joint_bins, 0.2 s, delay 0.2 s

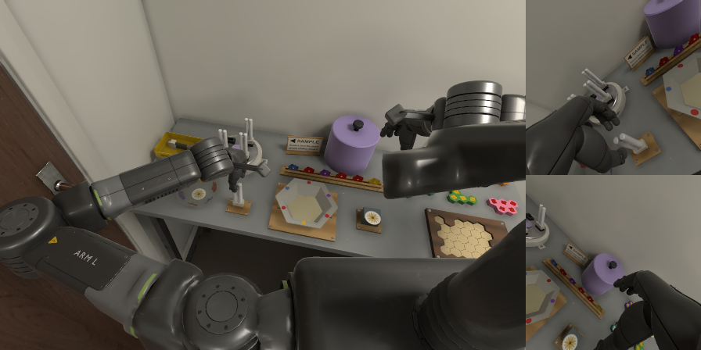R joints 104 43 -77 129 -108 98 -97, 402 -119 278, 0 0 -100, 100 0 0, 96, tips 15 -12 123, 21 106 124, 4 106 125, -13 107 122, -28 104 102. L joints 81 70 -84 129 54 -64 55, 426 241 127, 0 0 -100, -98 20 0, 35, tips 15 -22 125, 24 -73 126, 6 -72 125, -10 -40 66, -21 -39 60. Torso joints 279. Base. Camera -50 188 741, 63 -2 -78, 0 -100 3

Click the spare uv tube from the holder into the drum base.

128 128 128 128 128 128 128 255 128 128 128 128 128 128 128 128 128 128 128 128 128 128 128 126 128 127 128 125 130 129 56 128 126 128 128 130 128 128 130 128 128 128 128 128 128 128 128 128 128 128
